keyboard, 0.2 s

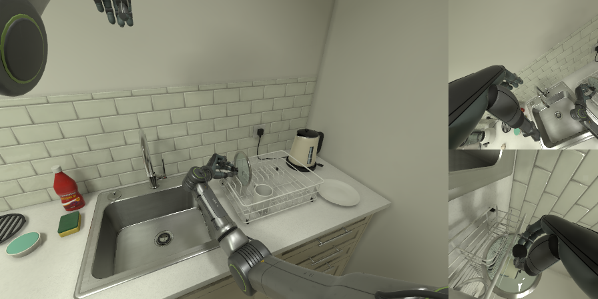R 36 521 739, 88 31 36, -38 0 93, 31, tips 20 30 148, 28 80 149, 7 79 149, -12 51 67, -26 49 60. L -223 -52 521, 0 100 0, 37 0 -93, 114, tips 18 13 147, 25 -124 148, 5 -124 149, -15 -125 145, -33 -123 122. Camera 842, 0 49 87, 100 0 0

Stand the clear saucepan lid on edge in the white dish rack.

R> f5 x15 thumb -1 -1 0
